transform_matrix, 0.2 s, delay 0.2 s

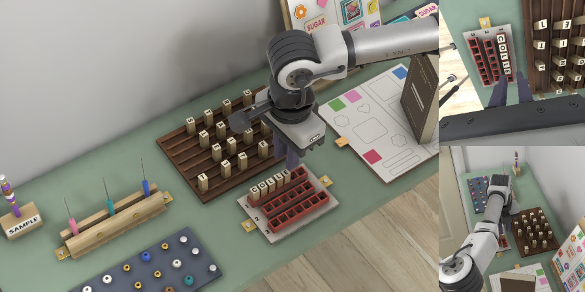R 711 33 824, 0 -1 -100, 100 -10 0, 19. Camera 247 573 1769, 46 -40 -79, -67 -74 -2
matrix: 0.096 0.995 0.002 0.711 0.995 -0.096 -0.010 0.033 -0.010 0.003 -1.000 0.824; gripper: 0.019

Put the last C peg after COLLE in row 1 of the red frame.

matrix: -0.540 0.841 0.037 0.790 0.839 0.541 -0.056 0.001 -0.067 0.001 -0.998 0.831
